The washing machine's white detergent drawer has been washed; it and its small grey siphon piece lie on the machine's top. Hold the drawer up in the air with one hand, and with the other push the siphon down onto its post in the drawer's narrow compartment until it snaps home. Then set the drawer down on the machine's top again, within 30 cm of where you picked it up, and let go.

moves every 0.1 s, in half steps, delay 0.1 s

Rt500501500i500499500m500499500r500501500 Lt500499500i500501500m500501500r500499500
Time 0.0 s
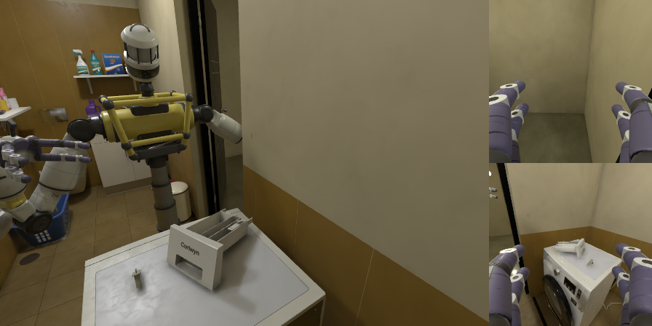C522 R329571440597516481483489402202t529383735i529616735m471616735r471384735e226669490 L576532605552515416415502448201t529617735i529383734m471383734r471617734e526635694

R514502499t500512500i500488500m500488500r500512500 L494504500499504503500t500488500i500512500m500512500r500488500
R537506496 L482508498498510505500t500488500i500512500m500512500r500488500
R568512493501502502500t500502501i500497501m500497501r500503501 L471516496497516508500t500490500i500510500m500510500r500490500
R591516490503502501500t500508503i500487504m500487504r500513504 L462522496497522508500t500501501i500503501m500503501r500497501
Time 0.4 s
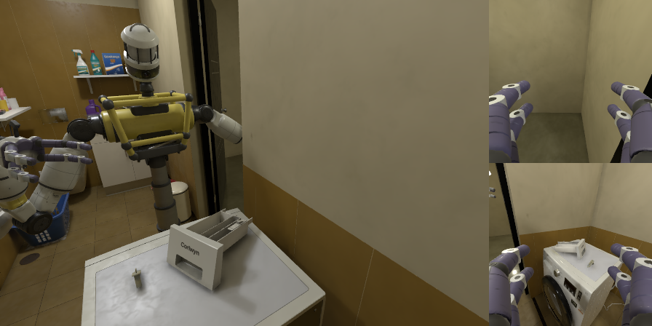C522 R337572439597516481483490402188t529393735i529606735m471606735r471394735e228669488 L572533605546516413412498453182t529604735i529396735m471396735r471604735e525637692

R603518490503502501500t500500499i500498499m500498499r500502499 L453524495496528512500t500493502i500515503m500515503r500485503
R605518489501500502500t500500498i500501498m500501498r500499498 L448524494496532517500t500500499i500501499m500501499r500499499
R603516488499498503500t500500499i500501499m500501499r500499499e540490459 L443524492495532519500t500499498
R604516487501498504500t500513502i500483503m500483503r500517503e548488453 L436524490493534522500t500495500i500506500m500506500r500494500
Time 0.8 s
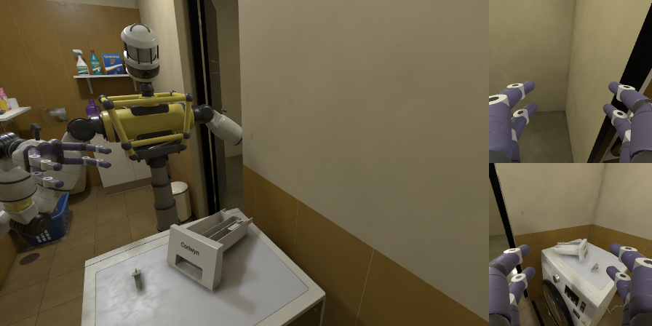C522 R356576437596519481483491402183t529395735i529603735m471603735r471397735e231667482 L563538604529516406406490469174t529602735i529402736m471402736r471598736e524641689

R606518486501496504500t500500499i500501499m500501499r500499499e552486452 L435526489495536526500t500499500i500497500m500497500r500503500
R604516487500494504500t500496499i500507498m500507498r500493498e555484453 L432524490496538527500t500502500
R606518485498492507500e561480448 L424524487498540533500i500494499m500494499r500506499
R607520484499490509500e567476446 L421526484499540537500
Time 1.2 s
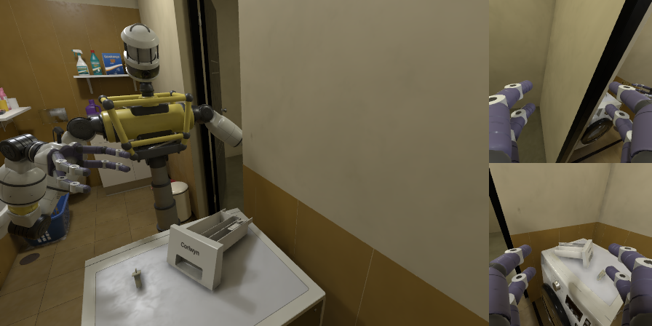C522 R380580434596524486488490401182t529396735i529603735m471603735r471397735e245662468 L545543601500515401405468495178t529602735i529398735m471398735r471602735e521646684

R606520485498484511500e570470443 L415528481501542540500
R603518483496482512500e572464442 L410528479501542542500
R600518480497478514500e574458441 L408532474505540545500
R596520482496476517500e577452440 L407536470508540548500
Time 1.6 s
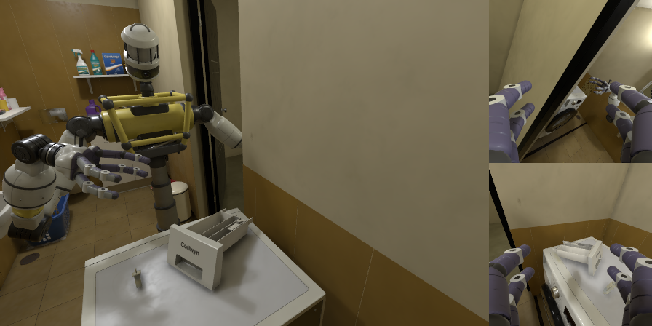C522 R399584431595531497500488401183t529396735i529604735m471604735r471396735e256657459 L528548597472512405418445517179t529603735i529398735m471398735r471602735e519650682

R590520482494474517500e577444440 L411538464513536549500
R585520482493472520500e580436441 L414542461514530548500
R580520480492470523500e586428445 L416548455517524545500
R578520480490468525500e593420447 L417552451519520542500
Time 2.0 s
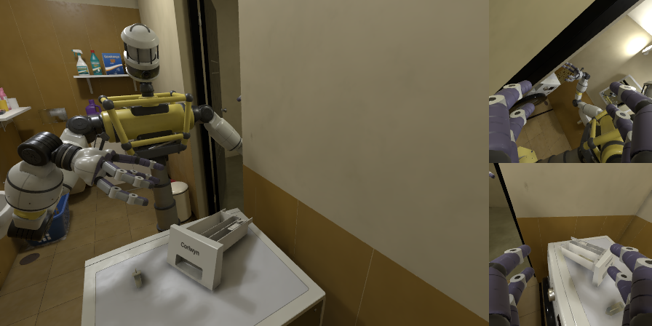C522 R418589428588545515523486404183t529396735i529604735m471604735r471396735e272645446 L508556590449507415447419525179t529603735i529398735m471398735r471602735e512658680

R575522484489470526500e594420455 L424556448517514538500
R573524484489472526500 L429560444514508535500
R573524484489474526500 L430562441512502530500
R573528484489476526500 L432564441507498523500
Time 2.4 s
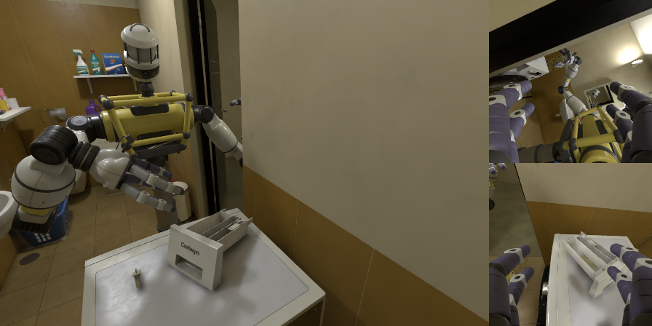C522 R434596425571563533551487415183t529396735i529604735m471604735r471396735e297624435 L490569578440501420475405517179t529603735i529398735m471398735r471602735e496671682

R576528485488480524500 L433564438498496518500e395568485
R576528485487484522500 L433564438493494516500e377574471
R578530487487486522500 L433560438487494511500e369562495
R578530487488488520500e580416501 L429560440480496510500e360550509
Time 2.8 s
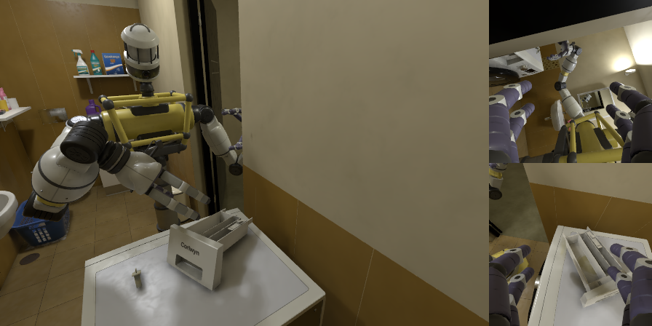C522 R448603422553575540566492425183t529396735i529604735m471604735r471396735e318607433 L477581565442490419486403521179t529603735i529398735m471398735r471602735e473684678

R581530488488490520500e577410504 L425560439474496506500e353542521
R580532484489494517500 L427558440470498505500e365526533
R575528488491496514500 L430550446468498502500e381518520
R567524491489498511500 L437546454470500501500e386520484
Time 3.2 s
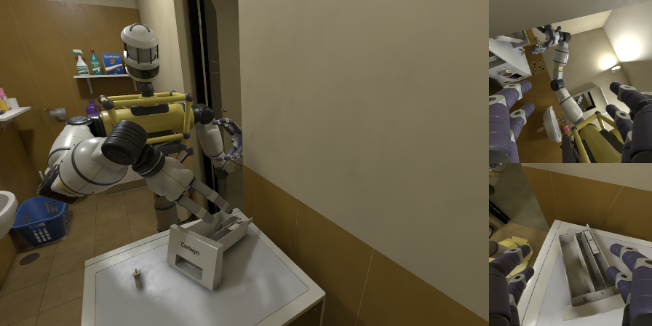C522 R462609419540582541573499432183t529396735i529604735m471604735r471396735e332593435 L463590554443472423490409540179t529603735i529398735m471398735r471602735e450690681

R552520490490500508500 L449534462477500501500
R539514491491502505500 L458524469482502498500
R526508496 L476516482491502499500
R513504499 L491508493499500498500
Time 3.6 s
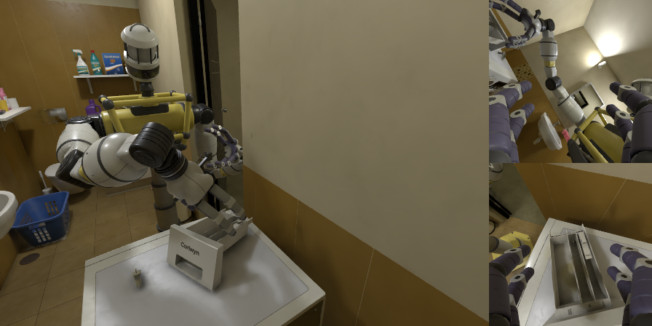C522 R472613418534585540575502434183t529396735i529604735m471604735r471396735e348580442 L453596547443456431492419558179t529603735i529398735m471398735r471602735e426694673

hold
R499500498497502499500
hold
Rt500502500i500499500m500499500r500501500
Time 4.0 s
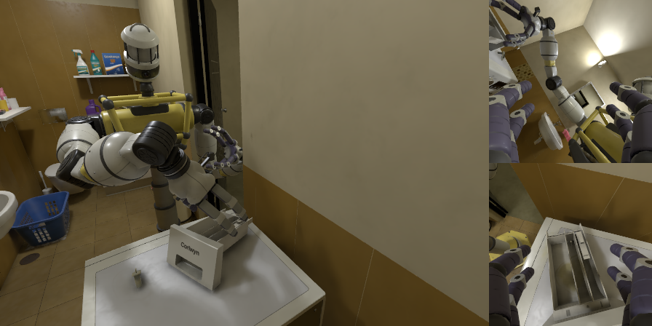C522 R472613418534586538574500433183t529396735i529604735m471604735r471396735e348581441 L452596547443458430491418556179t529603735i529398735m471398735r471602735e427694674

R501512504t500507500i500495500m500495500r500505500
R504532509499500498500t500506500
R507554512499500496500t500503500i500495500m500495500r500505500
R508566514498500494500i500497500m500497500
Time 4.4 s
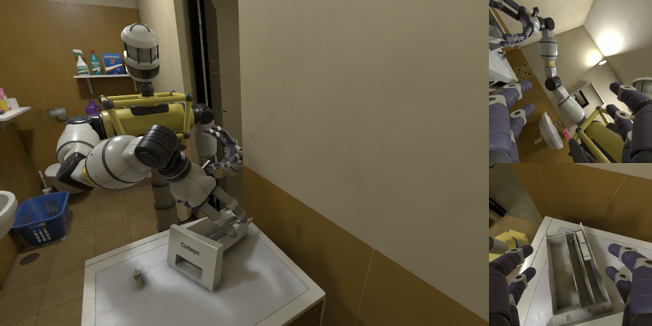C522 R473619419535586537574499433171t529402735i529599735m471599735r471401735e346586441 L452596547443458430491418556179t529603735i529398735m471398735r471602735e427694674

R508564514t500501500
R506556510499500496500t500500501i500495501m500495501r500505501
R507546506t500506501i500487502m500487502r500513502
R504536505t500502500i500496501m500496501r500504501
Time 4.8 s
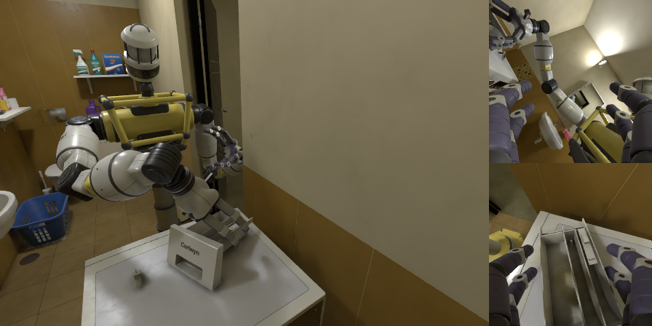C522 R475631421537586535574496433163t529404736i529592736m471592736r471408736e343595441 L452596547442458430491418556179t529603735i529398735m471398735r471602735e428694674

R504524505t500509500i500489501m500489501r500511501
R503514503499500498500t500501499i500500499m500504499r500500499
R501506502t500502499i500500498m500505498r500500498
Rt500502499i500500498r500500498
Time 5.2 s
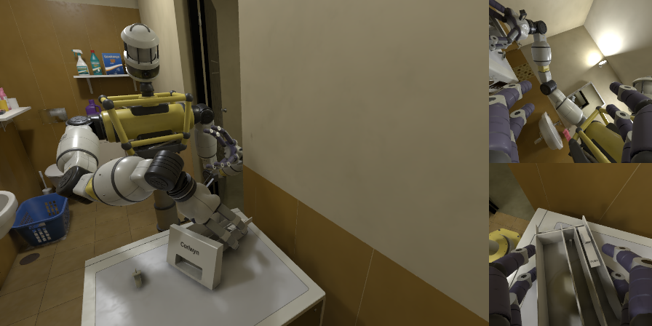C522 R476635422538586535574495433153t529409735i529587735m471591735r471413735e342598441 L452596547443458430491418556179t529603735i529398735m471398735r471602735e427694674

Rt500505499i500497499r500503499
Rt500506500i500495500r500505500
Rt500500501i500494500m500501500r500506500
Rt500498500i500494500r500506500
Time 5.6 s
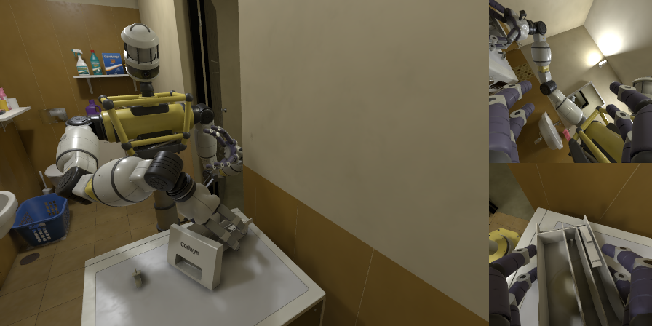C522 R475635422538586535574495433143t529414735i529582734m471594734r471418734e342598441 L452596547443458430491418556179t529603735i529398735m471398735r471602735e427694674

Ri500495500r500505500
Ri500494500r500506500
Ri500494500r500505500
Ri500499500r500505500
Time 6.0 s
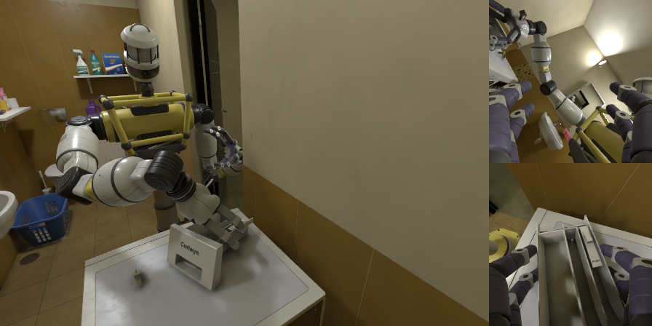C522 R476635422538586535574495433140t529412734i529576734m471594734r471423734e342598441 L452596547443458430491418556179t529603735i529398735m471398735r471602735e427694674

Rt500510500i500489500m500488501r500511500
Rt500519501i500476499m500474502r500524499
Rt500526500i500463497m500463501r500536497
Ri500463496m500471501r500537496
Rm500474501
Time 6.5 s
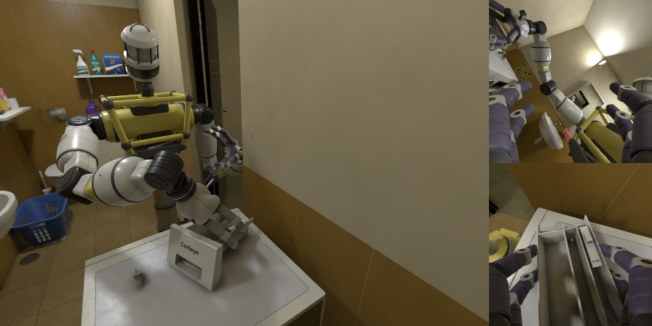C522 R476635422538586536574495433132t529417735i529574734m471583735r471426734e342597441 L452596547443458430491418556179t529603735i529398735m471398735r471602735e427694674

hold
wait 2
R503496497500508500500
R506488493500516500500
R509480490500528500500e483516496
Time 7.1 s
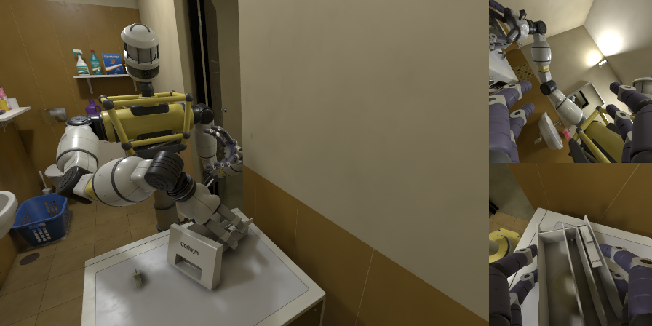C522 R476635422538586535573496432132t529417734i529574734m471583735r471426734e342597441 L452596547443458430491418556179t529603735i529398735m471398735r471602735e427694674

R512474487497540499500
R514472482498552501500
R515470479498558501500
R519476482498560501500
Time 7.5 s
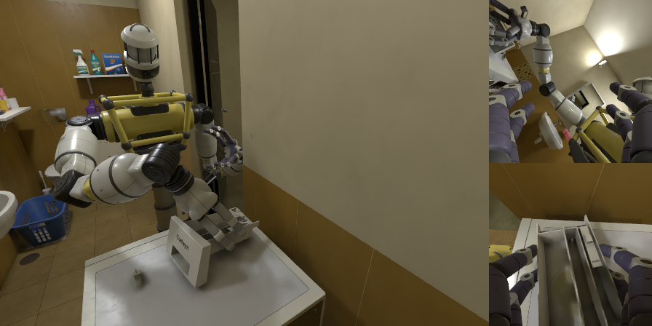C522 R479629418547586521546496411132t529417734i529574734m471583735r471426734e337601439 L452596547442458430491418556179t529603735i529398735m471398735r471602735e427694674

R518484486498560501500e492516501
R516492487500560500500e500516504
R515496490500560500500e507514508
R514498492498560501500e515508511
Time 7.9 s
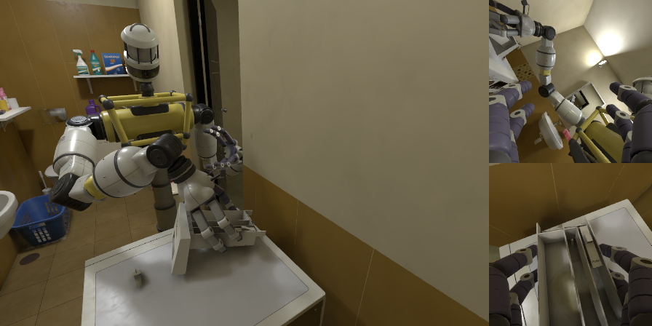C522 R482627414551586501508497400132t529417734i529574734m471583735r471426734e336604439 L452596547443458430491418556179t529603735i529398735m471398735r471602735e427694674

R516502496498562501500
R514506499497560503500
R511512502499562503500
R511510506499560503500
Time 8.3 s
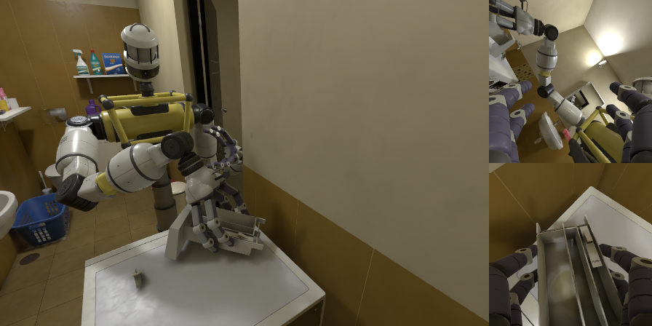C522 R485628411545586476458497409132t529417734i529574734m471583735r471426734e342605443 L452596547443458430491418556179t529603735i529398735m471398735r471602735e427694674

R509512512499558503500e548470520
R509510512497554503500e542444509
R505508513498544505500e536434505
R501504508500534504500e530440505
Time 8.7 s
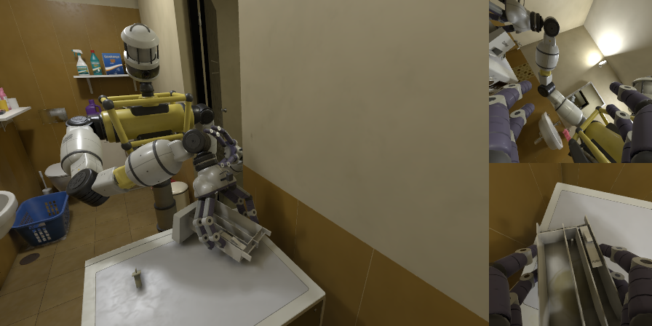C522 R487630412532585458424496435132t529417734i529574734m471583735r471426734e350598446 L452596547443458430491418556179t529603735i529398735m471398735r471602735e427694674

R501504508501522504500e524460508
R500502506503512501500
R499500503
hold
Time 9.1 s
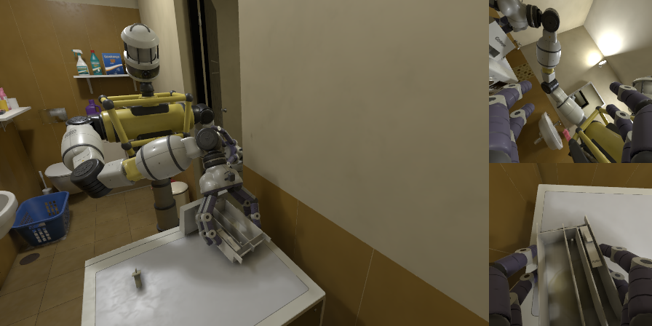C522 R487631413525585453415496448132t529417734i529574734m471583735r471426734e353593447 L452596547443458430491418556179t529603735i529398735m471398735r471602735e427694674

R499500498503496503500
hold
R500498500503500503500
hold
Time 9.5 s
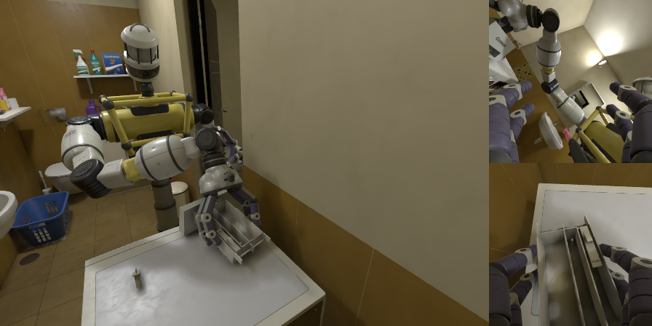C522 R487631413525585454416496446132t529417734i529574734m471583735r471426734e353593447 L452596547443458430491418556179t529603735i529398735m471398735r471602735e427694674

hold
R498504501
R498510501
R500514500
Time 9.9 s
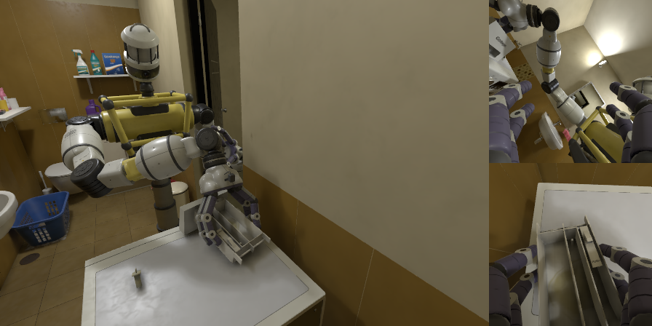C522 R487632413525586455416496447132t529417734i529574734m471583735r471426734e353593447 L452596547443458430491418556179t529603735i529398735m471398735r471602735e427694674

R500512500
R501508502
R499506503
hold
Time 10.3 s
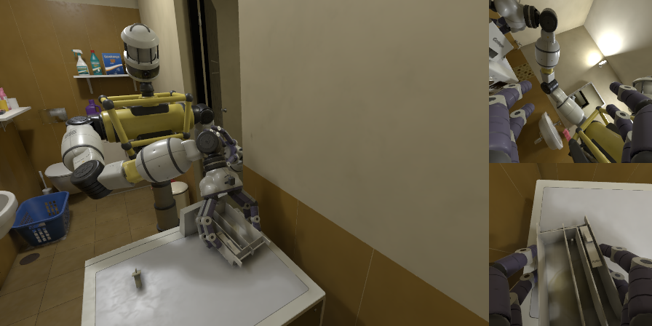C522 R487635413524586455416496447132t529417735i529574734m471583735r471426734e353594447 L452596547443458430491418556179t529603735i529398735m471398735r471602735e428694674

hold
hold
R501502497500500500500t500520500i500471497m500477500r500529497
Rt500514502i500480501m500483503r500520500
R500502500t500497504i500500505m500502504r500500505
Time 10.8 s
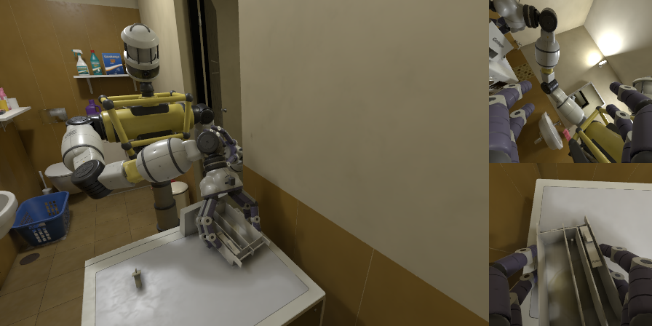C522 R487635413524586455416496447132t530417735i529574734m471583735r471425735e353594447 L452596547443458430491418556179t529603735i529398735m471398735r471602735e427694674

Rt500482503i500520504m500515503r500481504
R500506500500500500500t500470499i500541499m500525500r500461499
Rt500477498i500536496m500520498r500465496
Rt500488498i500520496m500514497r500479496
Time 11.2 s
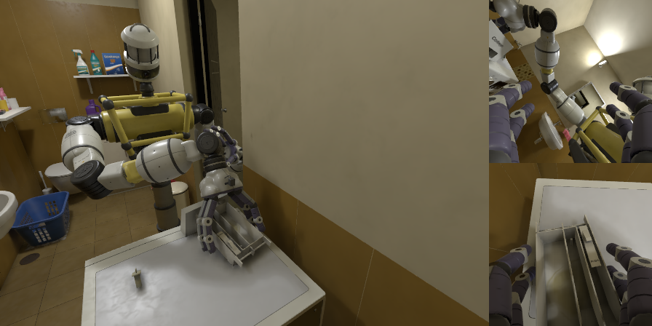C522 R487635413524586455416496446197t530388736i529611736m471607737r471390736e353595447 L452596547443458430491418556179t529603735i529398735m471398735r471602735e427694674

Rt500496499m500513497
Rt500497499m500508498
Rt500495498m500503499
R500496500t500498499 L499500496499500498500t500495500i500504500m500504500r500496500
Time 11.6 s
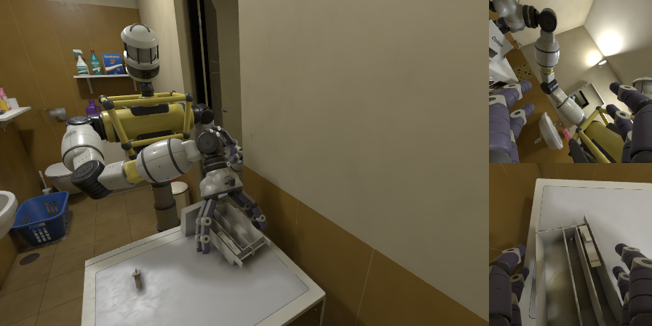C522 R487635413524586455416496447202t530384735i529616735m471617734r471383735e353595447 L452596547443458430491418556179t529603735i529398735m471398735r471602735e427694674

R499482496501500497500t500501500 L494498479500494489500t500492501i500508502m500508502r500492502
R495462493502502495500t500508500i500495500m500494500r500506500 L489494455500488478500t500497500i500503500m500503500r500497500
R490442487503502492500t500513500i500489500m500488500r500512500 L481490428502482467500t500495501i500509502m500509502r500491502e544504459
R485430484505504490500t500511500i500489500m500488500r500511500 L477492408501476459500t500502499i500498499m500498499r500502499e554504445
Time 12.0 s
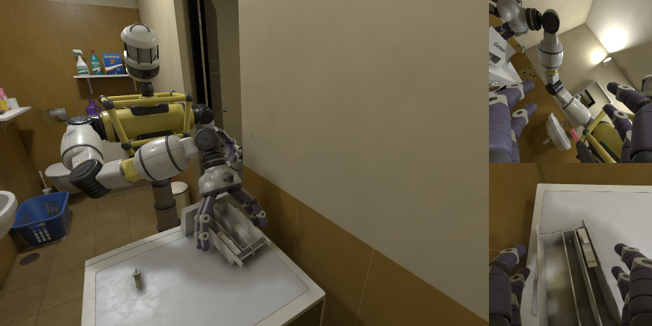C522 R486628412527585455415499447193t530391735i529610735m471609735r471391735e351592446 L450596538442466426476420555166t529596735i529405736m471405736r471595736e433695669

R477432479505504490500t500508500i500490499m500489500r500510499 L477496397502472456500t500496501i500507501m500507501r500493501e553504443
R468440478505504492500t500506500i500490499m500489500r500510499 L480500400504470455500t500503499i500496498m500496498r500504498e547502443
R457448472503504492500t500505500i500489500m500489500r500511500 L489504399505470457500i500496499m500496499r500504499e537500441
R447458469502504493500t500506500i500488500m500489500r500512500 L493508400504468462500t500503499e527498436
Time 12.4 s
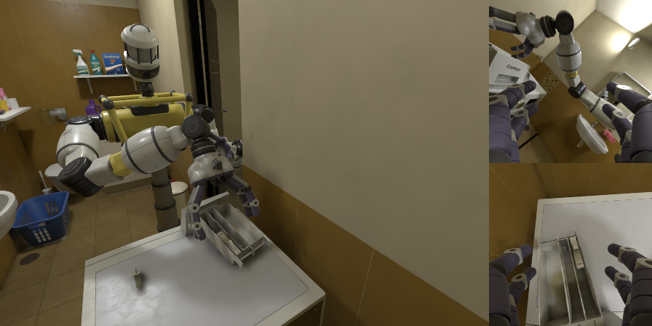C522 R480615408531585457414506450169t530401735i529595735m471594735r471405734e345589441 L446596517449484415443433547167t529597735i529404735m471404735r471596735e443695656

R436470467500506494500t500507500i500488500m500489500r500512500 L501514399505468464500e516500431
R429482466500506496500t500508500i500489500m500488500r500512500 L506514401508468467500e507500424
R423490463499504496500t500508500i500488500m500488500r500512500 L514512404509468469500e498496417
R418496461497504499500t500509500i500488500m500488500r500512500 L519512405510466470500
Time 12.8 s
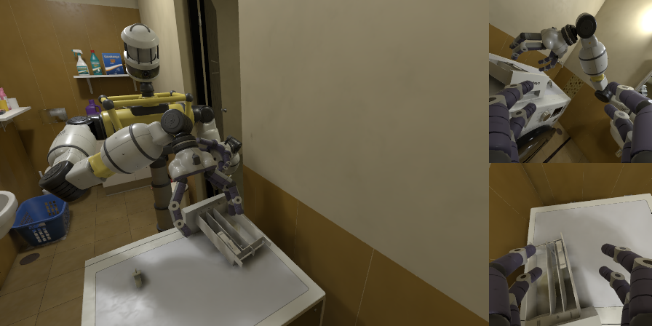C522 R466610401533583455412510453144t530411735i529580735m471579735r471420734e331591434 L448600495466498406420449530170t529598734i529402735m471402735r471598735e446695640

R414508461496504501500t500509500i500488500m500488500r500512500e423524474 L525510404513466473500
R412512461494502502500t500510500i500488500m500488500r500512500e422526477 L533506403516466475500
R412518461494502502500t500510500i500488500m500488500r500512500 L538500404520464475500
R413520463493502503500t500510500i500488500m500488500r500512500 L540496405521464477500
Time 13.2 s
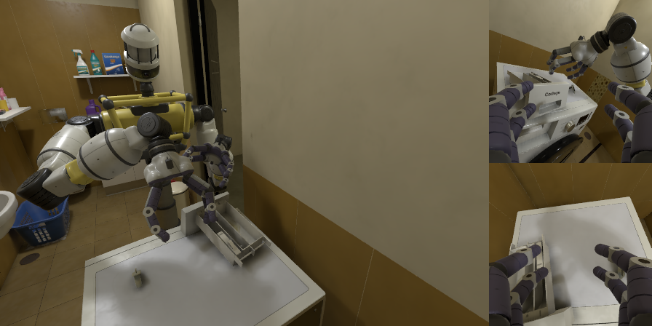C522 R448611393533580451412508454115t530424735i529565735m471564735r471435734e314596429 L455602475489512401407464506170t529598734i529402735m471402735r471598735e444691619

R417522464493500503500t500510500i500488500m500488500r500512500 L545490405524462480500
R422522466493500503500t500511500i500488500m500488499r500512500 L545488407528462483500
R427522468493498503500t500512500i500488493m500488492r500512493 L549484406533460485500e505426341
R435520472492498501500t500512500i500488485m500488485r500512485 L547484406536462488500e513412345
